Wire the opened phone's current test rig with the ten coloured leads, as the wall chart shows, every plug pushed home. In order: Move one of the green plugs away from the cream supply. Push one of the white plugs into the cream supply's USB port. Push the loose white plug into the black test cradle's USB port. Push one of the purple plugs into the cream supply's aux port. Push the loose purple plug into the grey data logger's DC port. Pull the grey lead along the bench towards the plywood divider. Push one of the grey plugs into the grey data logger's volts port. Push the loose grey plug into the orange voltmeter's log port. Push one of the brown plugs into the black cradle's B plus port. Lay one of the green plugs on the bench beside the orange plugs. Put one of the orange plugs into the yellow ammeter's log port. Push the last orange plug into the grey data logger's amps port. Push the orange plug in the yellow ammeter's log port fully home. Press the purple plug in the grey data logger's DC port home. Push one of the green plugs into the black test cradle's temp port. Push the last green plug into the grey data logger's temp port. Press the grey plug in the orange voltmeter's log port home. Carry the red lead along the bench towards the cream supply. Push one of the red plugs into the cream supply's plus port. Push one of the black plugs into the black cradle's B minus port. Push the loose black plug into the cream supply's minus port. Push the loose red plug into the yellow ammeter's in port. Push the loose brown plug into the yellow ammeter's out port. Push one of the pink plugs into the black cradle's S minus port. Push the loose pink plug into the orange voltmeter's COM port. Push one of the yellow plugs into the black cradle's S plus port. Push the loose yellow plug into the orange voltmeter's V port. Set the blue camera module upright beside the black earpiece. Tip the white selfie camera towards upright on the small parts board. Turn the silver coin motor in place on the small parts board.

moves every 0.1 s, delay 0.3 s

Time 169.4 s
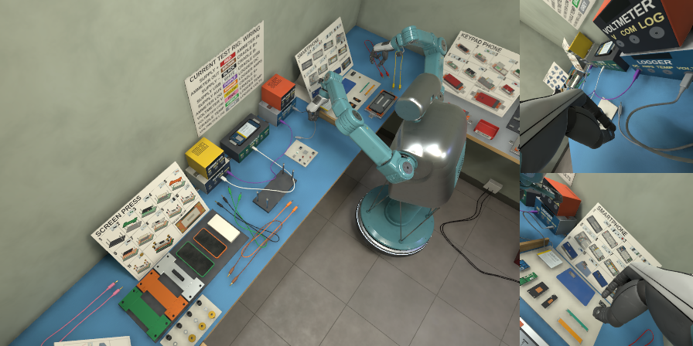C558 R656814608498600497418500558011t515528624i515565625m506544575e733805623 L573845541510599486582500557000t511460623i519453624m507456571e599791491

L497509485512484518500i499484500m500500503
L497511484514482520500t500506500i498492499
L497511483515481521500t501501500i498498499
L497512483515480521500
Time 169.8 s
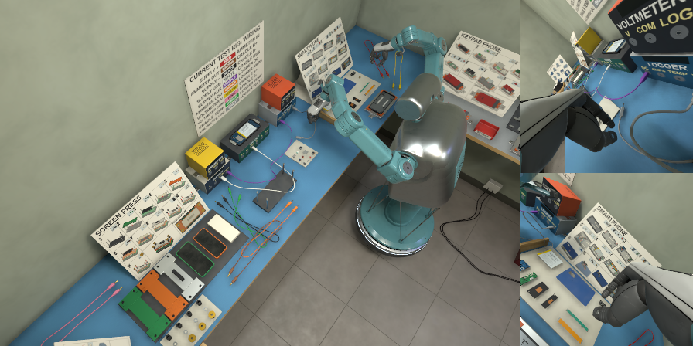C558 R656814608498600497418500558011t515528624i515565625m506544575e733805623 L571848538496600497573505568009t513471624i518437627m506457573e597789484

L497512484514480521500
L497512485514481520500t501499500
L497511487513483519500i499501500
L497509489510487515500
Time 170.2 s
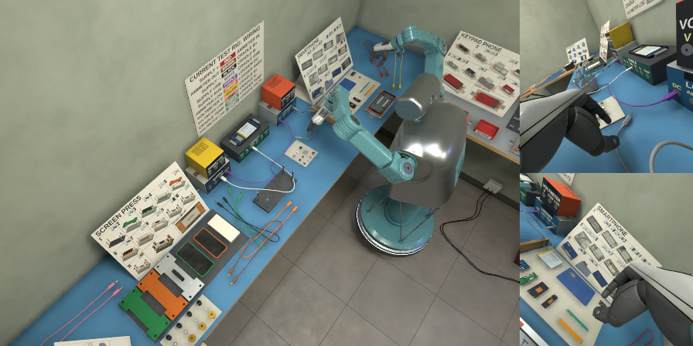C558 R656814608498600497418500558011t515528624i515565625m506544575e733805623 L569852531464593513549507587014t514474624i516433625m506456574e595788480

L499506493506491509500
L499503497503495504500
L500501499
Lt500499500
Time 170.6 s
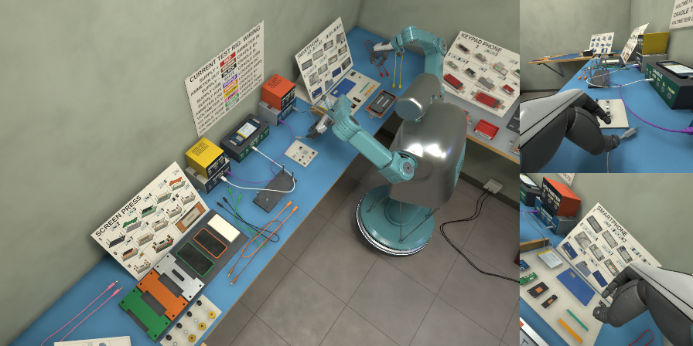C558 R656814608498600497418500558011t515528624i515565625m506544575e733805623 L566856526440578517528501596013t514473624i516434625m506456574e594789481

hold
hold
L494503503500498500500e502501505
L488507505500497500500
L483512507500496500500
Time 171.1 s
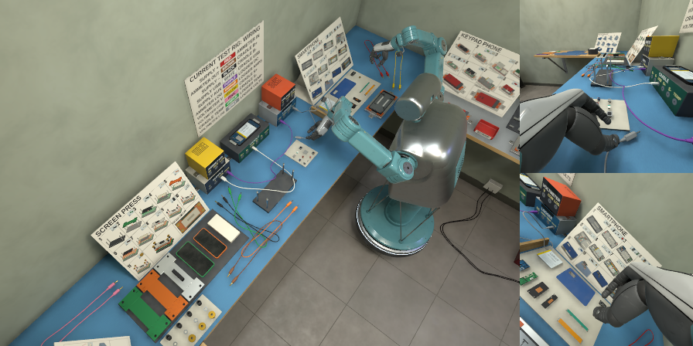C558 R656814608498600497418500558011t515528624i515565625m506544575e733805623 L566856526438577516525500597012t515472624i515434625m506456574e594790481

L481515508500495500500
L485515507500496500500
L491513504
L495511502
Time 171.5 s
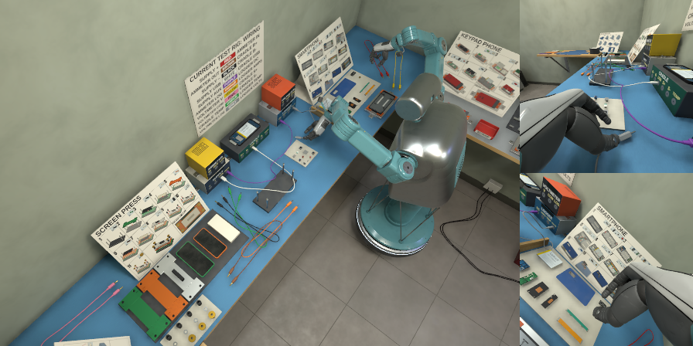C558 R656814608498600497418500558011t515528624i515565625m506544575e733805623 L561860528437577513520500598012t515472624i515434625m506456574e594794485

L497509501
L499506500
L499504499500499500500
Li499497501
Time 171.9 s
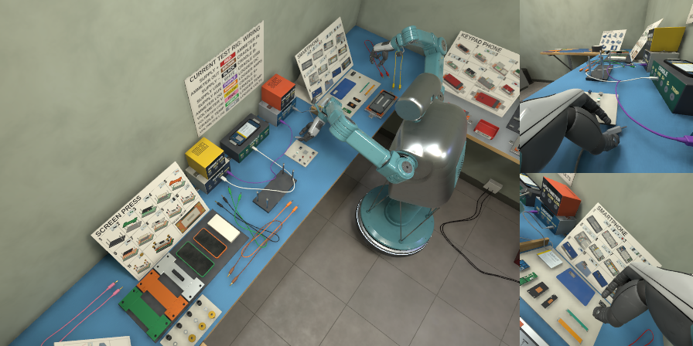C558 R656814608498600497418500558011t515528624i515565625m506544575e733805623 L557865530437577511518500598011t515472624i516435625m506456574e594798487

L499502500500500500500
Lt501499501i499499501
Lt500497501i499502501
Lt501496500i500503500
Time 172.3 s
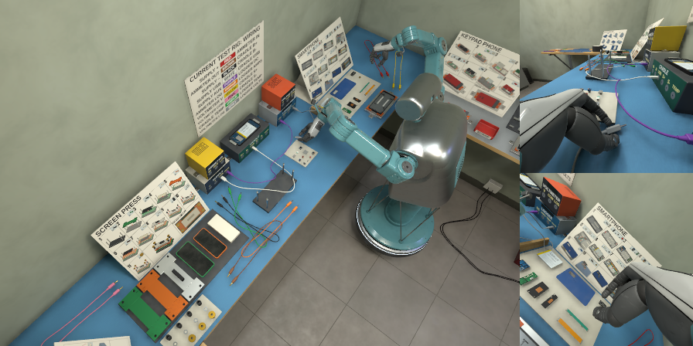C558 R656814608498600497418500558011t515528624i515565625m506544575e733805623 L557866530436576511517500599010t515472624i516437625m506456574e594798488

Lt500495500i500504500
Lt500494500i501505500
L500501499t499495500
Lt499498499i500501499
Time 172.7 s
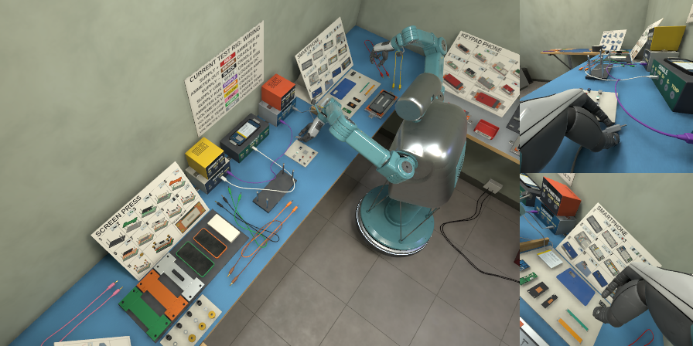C558 R656814608498600497418500558011t515528624i515565625m506544575e733805623 L557866530437576511517500598006t516469624i516439626m506456574e594799488

Lt499492497i501507497m500500499
Lt500486495i502514494m500500497
Lt500482494i503518493
Lt500489497i502512496m500500497
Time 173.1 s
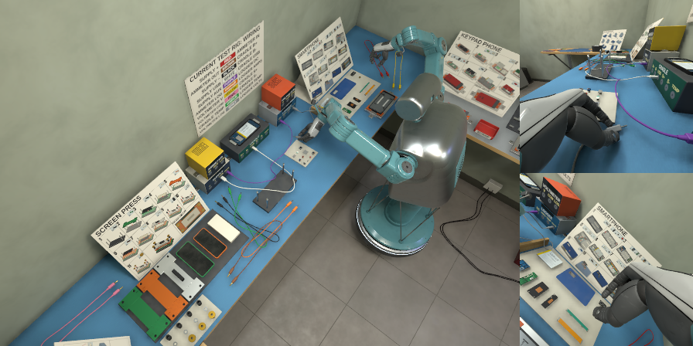C558 R656814608498600497418500558011t515528624i515565625m506544575e733805623 L557866530437576511517500598003t516467624i516441625m506456574e594799488

Lt499495498i501507498m500500497
Lm500500497
Lm500500497
L500499500m500500497
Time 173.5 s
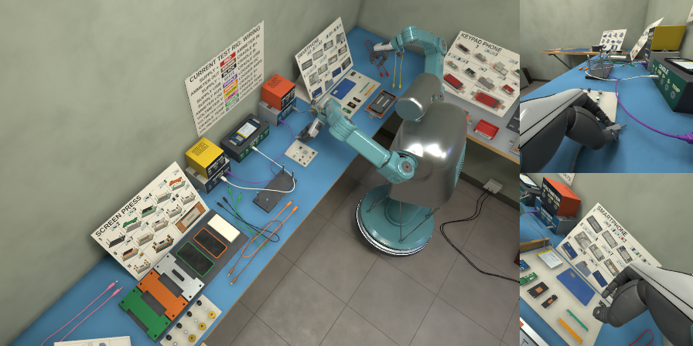C558 R656814608498600497418500558011t515528624i515565625m506544575e733805623 L557866529437577511517500598001t517465624i516442625m506456571e594799488

L501495500
L503488500m500500497
L503482501501503501500
L503477502501508502500
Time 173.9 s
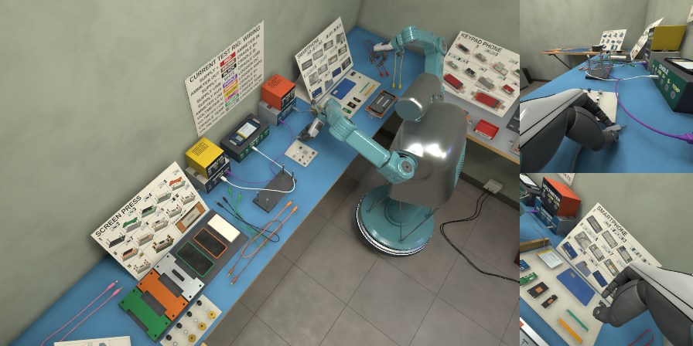C558 R656814608498600497418500558011t515528624i515565625m506544575e733805623 L557865529437577511517500598001t516466624i516443625m506456567e594798487

L502474505501513504500t501493499i501506498m500500497
L500473509501517505500
L500470515501518505500
L501467519501517503500
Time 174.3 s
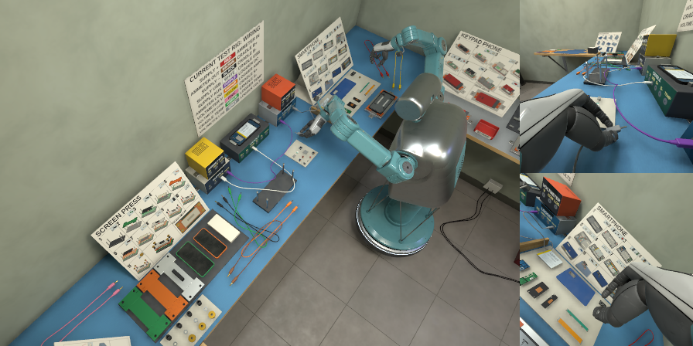C558 R656814608498600497418500558011t515528624i515565625m506544575e733805623 L558855531436574521531500595001t516466624i516443625m506456564e595791483

L502466522501516502500e503488490
L501466523501515501500e500493490
L501470525500513500500t501492498i501507498m500499500
L501474528500510500500t501493498i501506498
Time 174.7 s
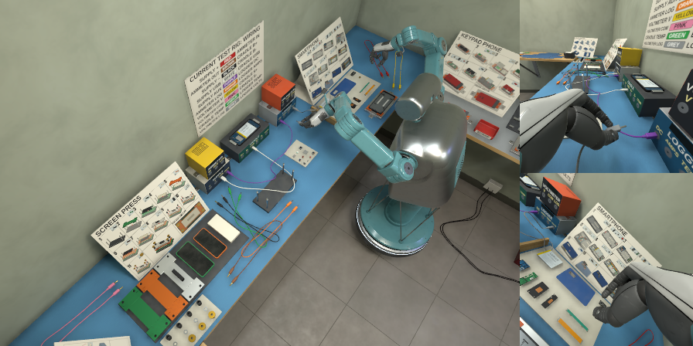C558 R656814608498600497418500558011t515528624i515565625m506544575e733805623 L559841540440571537553501585001t516465624i516443625m506456563e596784479

L501483532498507498500i501507498
L501492534497504496500
L499498532497502496500t501491497i502510497
L497501529498501497500t501489496i502511496
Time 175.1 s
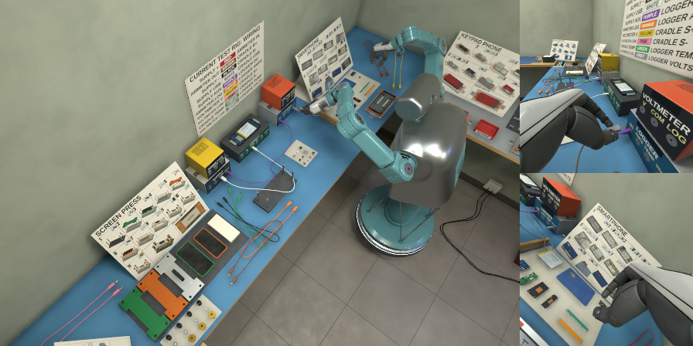C558 R656814608498600497418500558011t515528624i515565625m506544575e733805623 L560832551446572544563501577001t516465624i516443625m506455563e599783481

L493503522499500498500t501487496i502513495e502519520
L492504514t502486495i502515494e497519513
L494503506t502484494i503516493e496512505
Lt501487496i502513495
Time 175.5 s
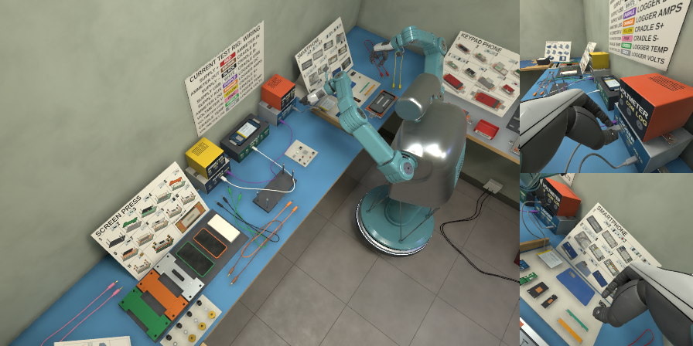C558 R656814608498600497418500558011t515528624i515565625m506544575e733805623 L558832563451577541564500576000t516465624i516443625m506455563e602789492

Lt501493497i501508497
Lt501494498i500506498
hold
L499500500
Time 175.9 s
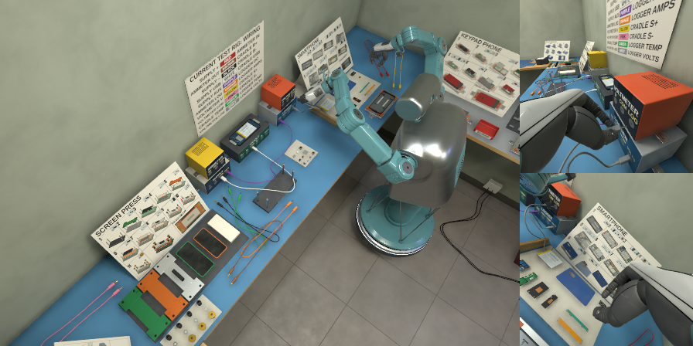C558 R656814608498600497418500558011t515528624i515565625m506544575e733805623 L557833565451576542564500576001t516465624i516444625m506455563e601792493

L496501501
L493501502e497507502
L493501502e496508502
L495500502e498507502
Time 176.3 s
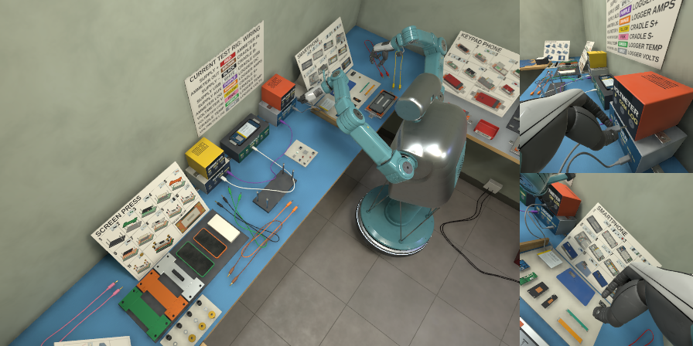C558 R656814608498600497418500558011t515528624i515565625m506544575e733805623 L556833565451576542564500577001t516465624i516443625m506455563e601792493

L496500503e498508503
L497500503e498508504
L497500503e499506503
L497500503e499506502
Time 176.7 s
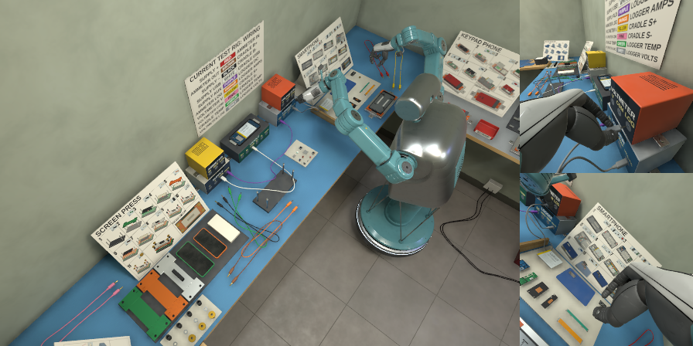C558 R656814608498600497418500558011t515528624i515565625m506544575e733805623 L554833566451576541564500577001t516465624i516443625m506455563e600795494

hold
L499501501
Lt502491498i501509497
Lt503489497i502511496
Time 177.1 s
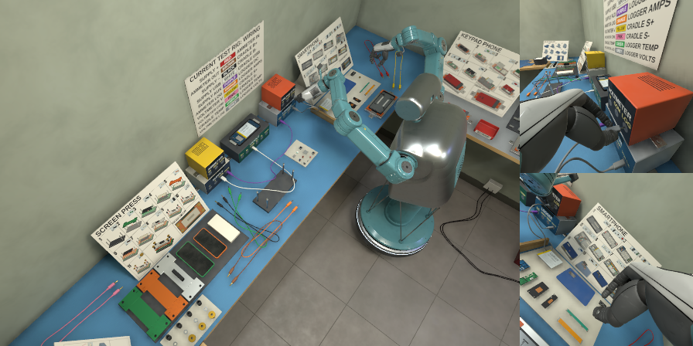C558 R656814608498600497418500558011t515528624i515565625m506544575e733805623 L553833567451576542564500577001t516465624i516443625m506455563e599798495

Lt503486496i503513495
L501501503t503485495i503515494
L502501504t503484494i503516493
L501501504e500506504
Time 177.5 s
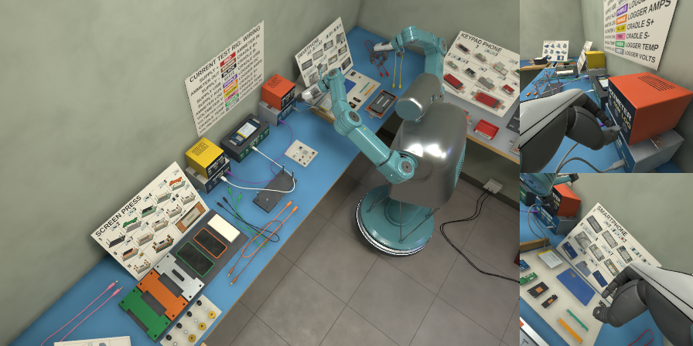C558 R656814608498600497418500558011t515528624i515565625m506544575e733805623 L553833567451576542564500577000t516465624i516443625m506455563e599798495

Le498507501
L499501502500501500500
Le497507501
hold
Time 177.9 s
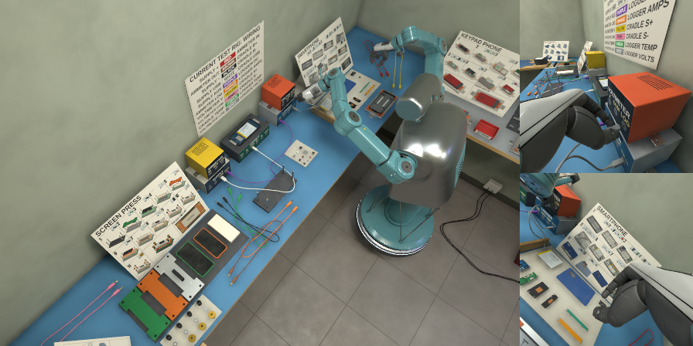C558 R656814608498600497418500558011t515528624i515565625m506544575e733805623 L554833567451576541564500577000t517464624i518444625m506455563e599799496

hold
hold
hold
L497501504t502482493i502519492
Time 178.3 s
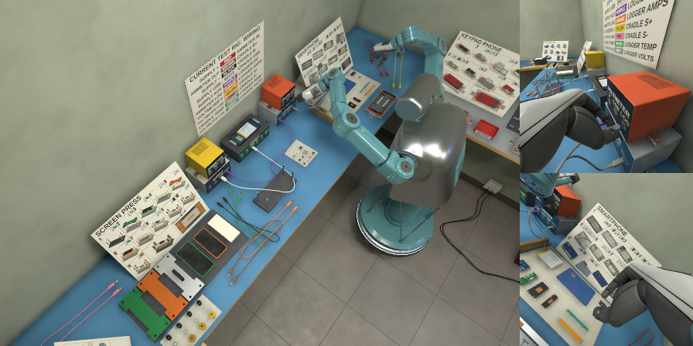C558 R656814608498600497418500558011t515528624i515565625m506544575e733805623 L554833567451577541565500576000t517464624i518444625m506455563e599801496

L495501505t503474489i503526487
L495502506t503474488i501527486e502506506
L495503506t501480491i497517491e501510506
L496504507t504477489i502521488
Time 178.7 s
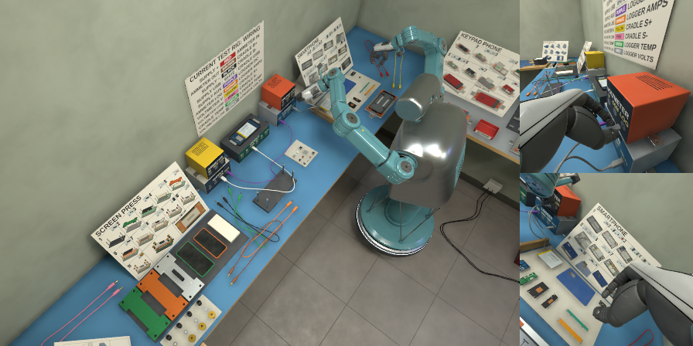C558 R656814608498600497418500558011t515528624i515565625m506544575e733805623 L553833568451576541565500576000t517459622i523450623m506455563e599801497

L496505507
L496506507
Lt506477489
hold
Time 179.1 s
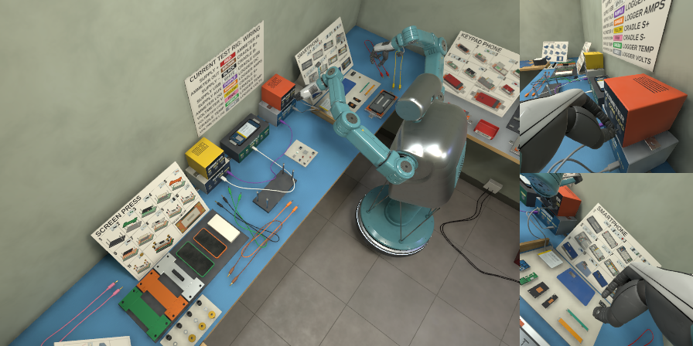C558 R656814608498600497418500558011t515528624i515565625m506544575e733805623 L551832569450576541564501577000t512459622i517449623m506455563e600803498

hold
hold
L500506503
L502506501
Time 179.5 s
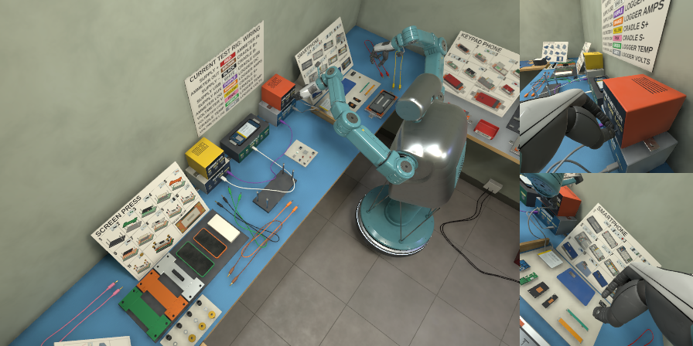C558 R657814608498600497418500558011t515528624i515565625m506544575e733805623 L551832569450576541564501577000t512459622i517449623m506455563e600804499

L502506501
L502506501
hold
hold
Lt505478490i504521489
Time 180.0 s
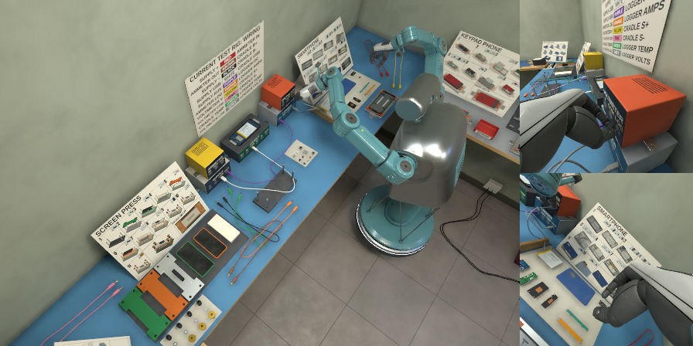C558 R656814608498600497418500558011t515528624i515565625m506544575e733805623 L551832569450576542564501576000t513459622i517450623m506455563e599803498

Lt504484493i503514493m500500502
Lt503497499i500501499m500501503
Lt502506501i499491502m500501509
Lt502507502i499489503m500501508
Li498489503
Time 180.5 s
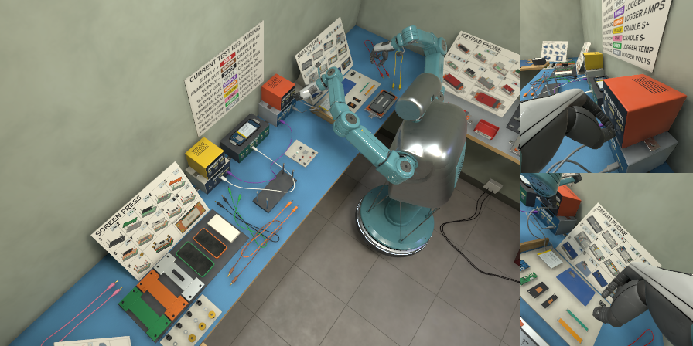C558 R656814608498600497418500558011t515528624i515565625m506544575e733805623 L551832569450576542565500576000t513460622i517449623m507455564e599803497

L500503501t499506502i498493502m500501503
Li499499500m500500502
Lt499501500i500502499
Lt500499500
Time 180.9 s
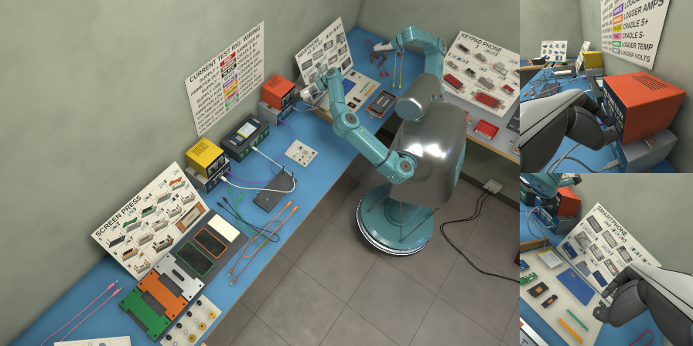C558 R656814608498600497418500558011t515528624i515565625m506544575e733805623 L551834569451576542565500576005t515467625i515437626m507457573e599804498

hold
Li500501500
hold
hold
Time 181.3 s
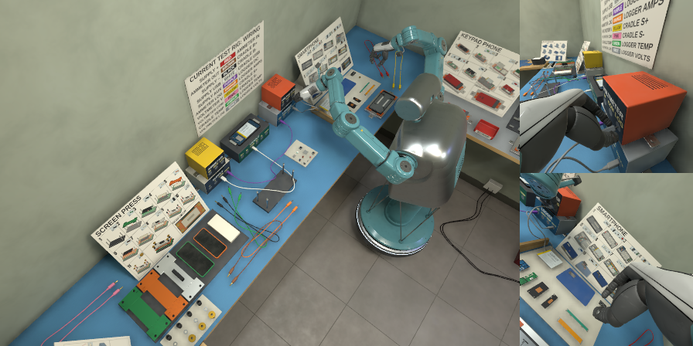C558 R656814608498600497418500558011t515528624i515565625m506544575e733805623 L551834569451576542565500576004t515467625i515439626m507456574e599804498

hold
L501501500i500502500
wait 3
Lt500496500i500502500
Lt500494500
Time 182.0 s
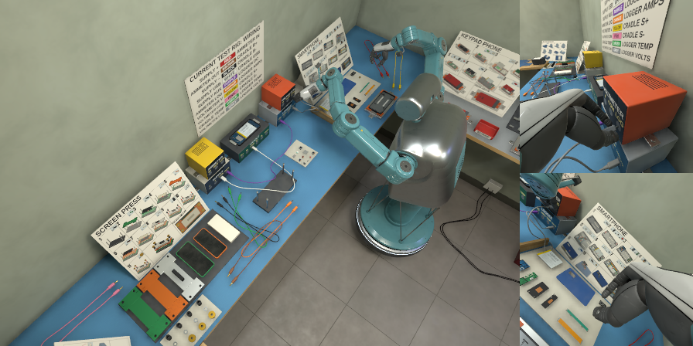C558 R656814608498600497418500558011t515528624i515565625m506544575e733805623 L551834569451576542565500576004t515467625i515439626m507456574e599804497

Lt500496500
Lt501493497i502509497
Lt501487495i503517494m500500497
Lt502482493i504521492
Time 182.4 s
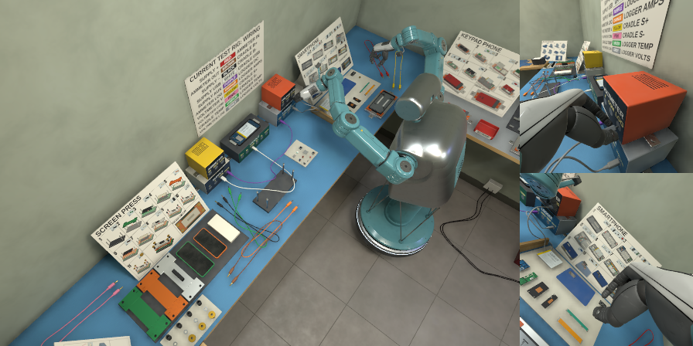C558 R656814608498600497418500558011t515528624i515565625m506544575e733805623 L552834569451576542565500576002t515465625i515439626m507456574e599804498

Lm500500497
Lm500500497
L500500501t501488496i501514495m500500497
Lt500493498i499509497m500500497
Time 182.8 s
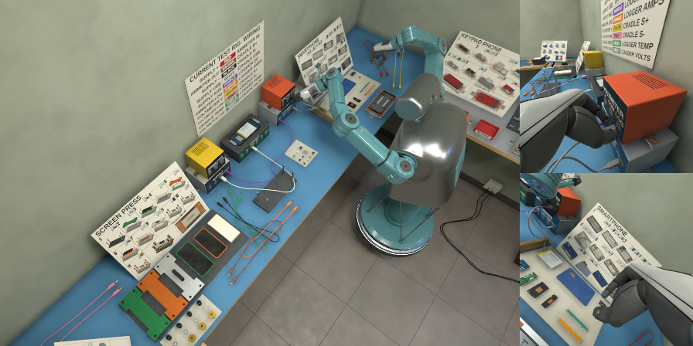C558 R656814608498600497418500558011t515528624i515565625m506544575e733805623 L551834569451576542565500576000t515463624i518441626m507456571e599804497

Lt501491497i500511496m500500497
Lt501493498i500510497m500500497
Lm500500497
L501501500t501496499i501505499m500500499
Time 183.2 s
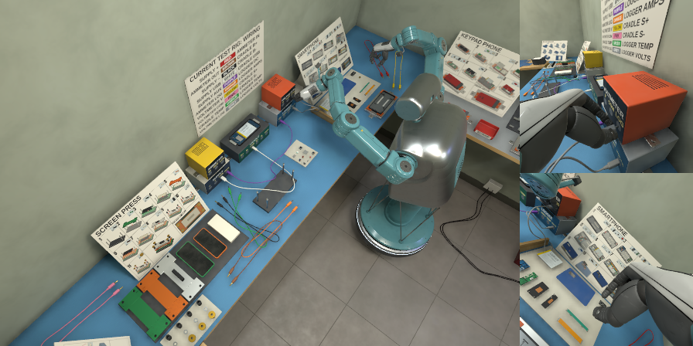C558 R656814608498600497418500558011t515528624i515565625m506544575e733805623 L551834569451576542565500576000t515464624i516441626m507456567e599804498

L502501499t499500500i501500500m500500502
L502500498t499501500i500499500m500500502
L502500498t499502500i500499500
L502500498t500502500i500498500
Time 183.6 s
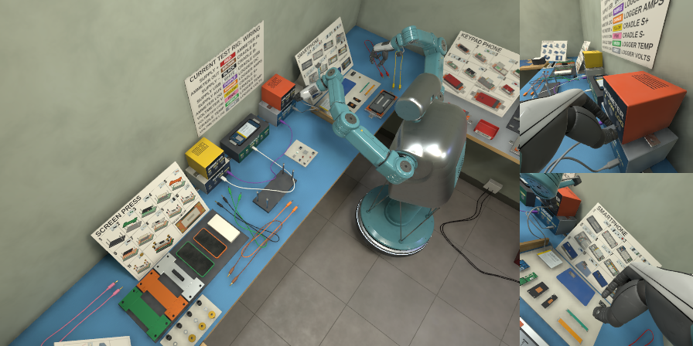C558 R656814608498600497418500558011t515528624i515565625m506544575e733805623 L552834569451576542565500576001t516464624i516440626m507456566e599804497

L504501497t500503500
L504500496t500506500i499494499m500500502
Li499496499m500499503
Li499498499m499499504
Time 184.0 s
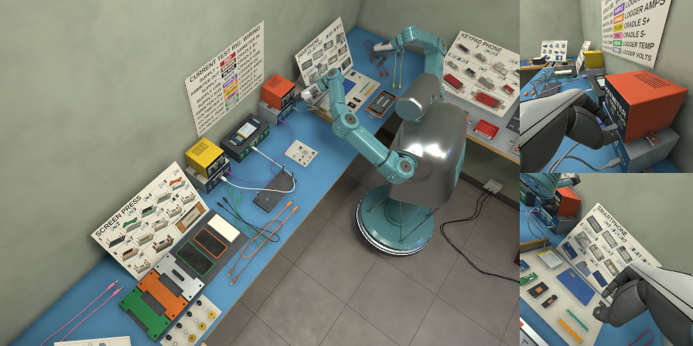C558 R656814608498600497418500558011t515528624i515565625m506544575e733805623 L553834568451576542565500576004t515466625i516438626m507456567e598804496

Lm500500502
Lm500500502
Lt500494500i500504500m500501504
Lt500495500
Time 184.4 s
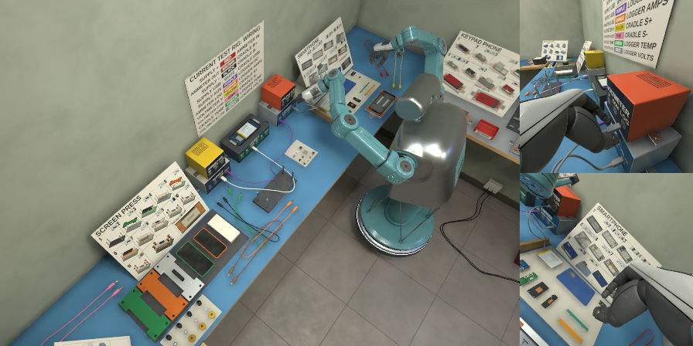C558 R656814608498600497418500558011t515528624i515565625m506544575e733805623 L553834568451576542565500576011t515471624i515434625m506456571e598803496

Lt500495500i500504500
Lt500495500i500505500
hold
Lt500495500i501505500
Lt501495498i501505498m500500499
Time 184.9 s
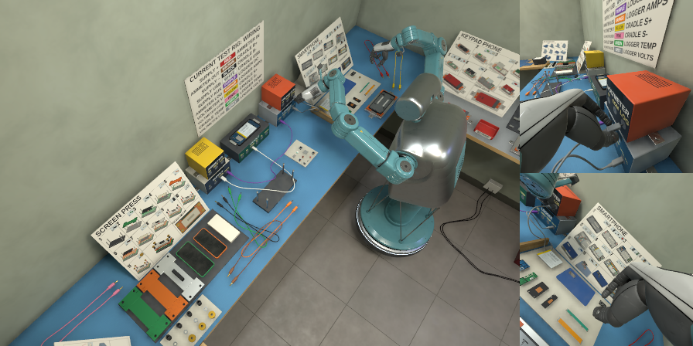C558 R656814608498600497418500558011t515528624i515565625m506544575e733805623 L553834568451576542565500576003t515466625i515439625m506456575e598803496

Lt502485494i503515494m500500497
L500501500t502476489i504524489
Lt503475488i505525488m500500497
Lt502476489i504525488m500500497
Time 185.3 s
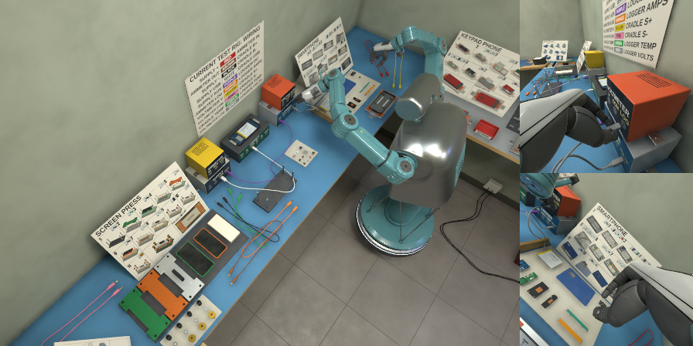C558 R656814608498600497418500558011t515528624i515565625m506544575e733805623 L553834568451576542565500576000t515464625i516441626m506456574e598803496

Lt502477490i503526488m500500497
Lm500500497
Lm500500497
hold
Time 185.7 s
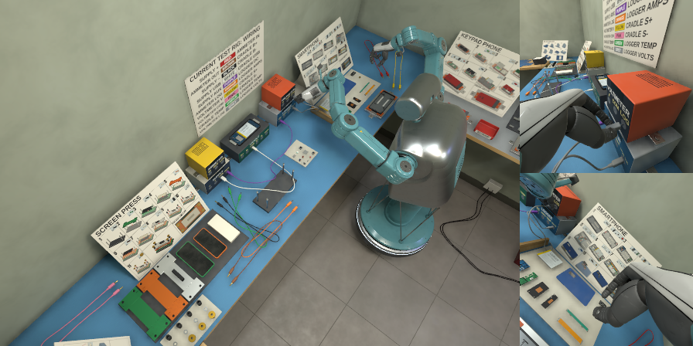C558 R656814608498600497418500558011t515528624i515565625m506544575e733805623 L553834568451576542565500576000t516461623i516441625m506456570e598803496

Lm500500497
L499500502
L497500504m500500497
L496500506
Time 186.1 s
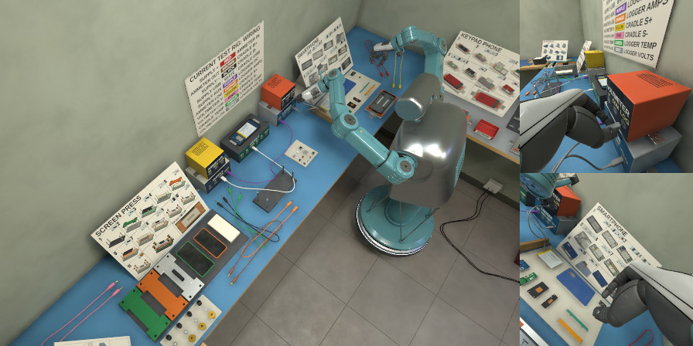C558 R656814608498600497418500558011t515528624i515565625m506544575e733805623 L553834568451576542565500576000t516461623i516441625m506456567e598803496

L495500507
L494501508t503478490m500499498
L493501509
L493502509
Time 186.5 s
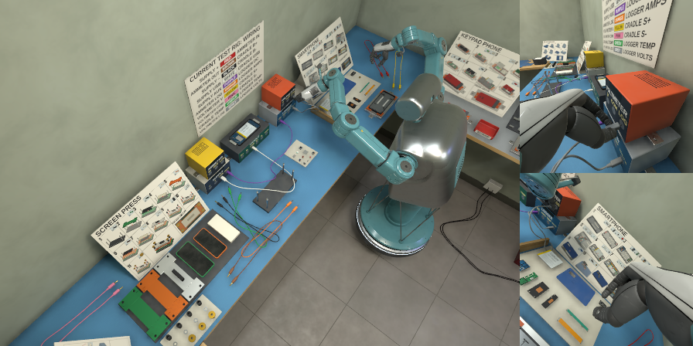C558 R656814608498600497418500558011t515528624i515565625m506544575e733805623 L553834569451577541564500576000t514461623i516441625m507456564e599804497

hold
hold
Lt506479491
hold
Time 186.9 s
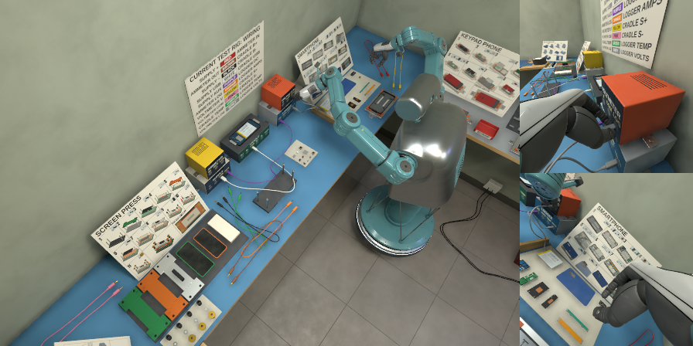C558 R656814608498600497418500558011t515528624i515565625m506544575e733805623 L551834570451577541564500577000t513460623i516441625m507455562e601804499

L501502501t503489496i502514495
L504502497t499500500i500501500
L505501495t499501500i500499500
Lt499501500i500499500
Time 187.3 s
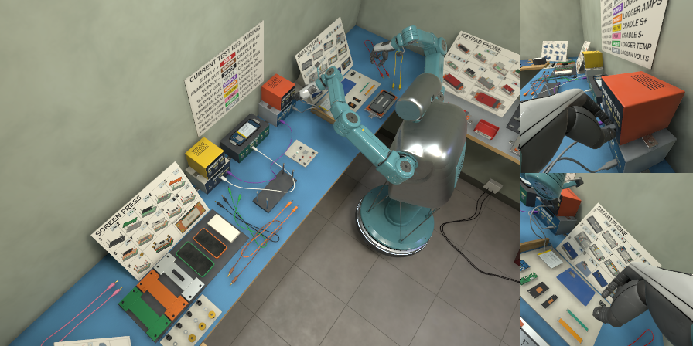C558 R656814608498600497418500558011t515528624i515565625m506544575e733805623 L551834570450576541565500576000t514461623i516440625m507455562e600804499

L504497496t499501499i500499499
L507491494t500502499i500498499
R498502498 L515486488t500508500i499495499m500501504
R494506494 L526483482t501509501e495480482
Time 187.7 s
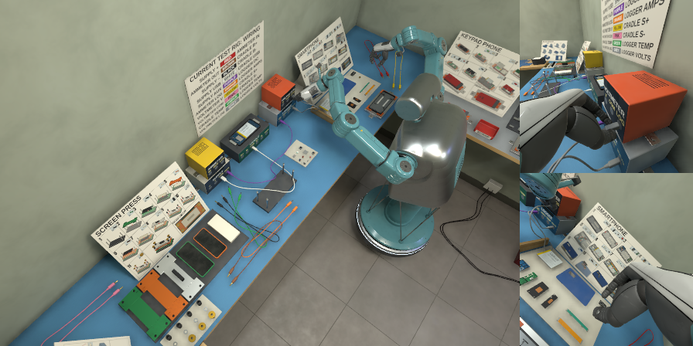C558 R656814608498600497418500558011t515528624i515565625m506544575e733805623 L553834569451576542565500576001t514463623i516438626m507455562e598803497

R489512489499501500500 L535486476t501507501i499498500m500502508e497471478
R485516484499501501500 L541492472499502499500t501503501m500500504e501466476
R483519481499501501500 L538498472497506499500e503466474
R482520480 L530501475495511499500m500500502e503471475
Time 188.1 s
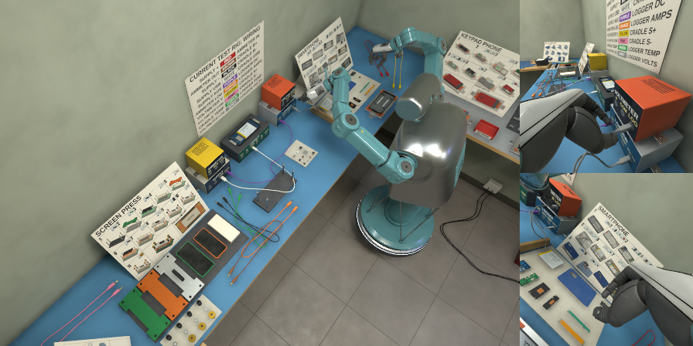C558 R654817606498600497419500558011t515528624i515565625m506544575e731805623 L563827562451576542565500576011t514471624i515434625m507457567e597795490

R481520481499501501500 L521502480494515498500m500500502e499480474
R481520481 L514503485493517498500
R481520481498501501500 L511504487492521498500m500500502
R482520481 L511504486490526498500m500500502
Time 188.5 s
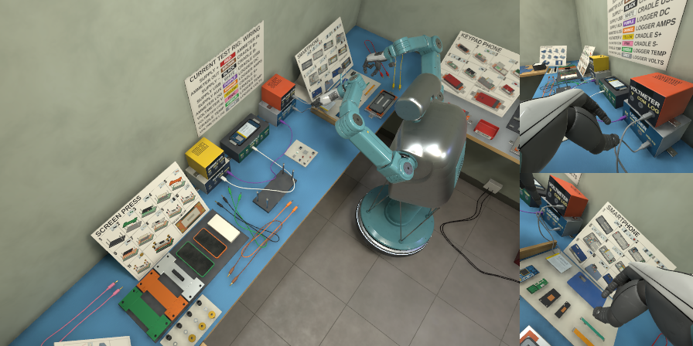C558 R645826597496600495420500560011t515528624i515565625m506544575e724803624 L577827551459579545578504563011t514472624i515434625m507457571e597784479

R484517483499500501500 L512504484489529499500
R487514487499500501500 L512504484489530499500m499500502e486507462
R492509492 L512504485489530499500
R496504496 L512505485489530498500
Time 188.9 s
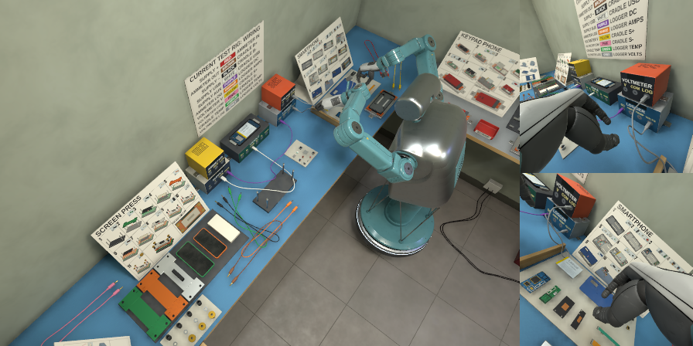C558 R638834589495600494420500560011t515528624i515565625m506544575e715803624 L582830545478586545595510528011t514472624i515434625m507457572e592783465

L512505485489531498500m500499501
L512505485489531498500
L512505486489530499500
L513505486489529499500
